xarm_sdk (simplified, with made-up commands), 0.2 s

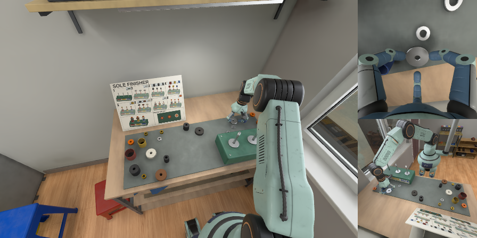R 555 -290 832, 0 1 -100, 69 72 0, 53, tips 0 -35 136, 30 17 136, -30 17 136. Base. Camera 47 194 1534, 63 -13 -76, -21 -98 0
arm.set_servo_cartesian([555.4, -289.8, 831.6, 179.8, -0.3, 136.2])
arm.set_gripper_position(320)
arm.move_thumb(0.0, -35.0, 136.2)
arm.move_index(30.0, 17.2, 136.2)
arm.move_middle(-30.0, 17.2, 136.1)
base.move(0.0, 0.0, 0.0)

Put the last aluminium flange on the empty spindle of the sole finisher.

arm.set_servo_cartesian([555.3, -289.8, 816.6, 179.8, -0.3, 136.2])
arm.set_gripper_position(317)
arm.move_thumb(0.0, -34.4, 136.9)
arm.move_index(29.4, 17.0, 136.5)
arm.move_middle(-29.4, 17.0, 136.4)
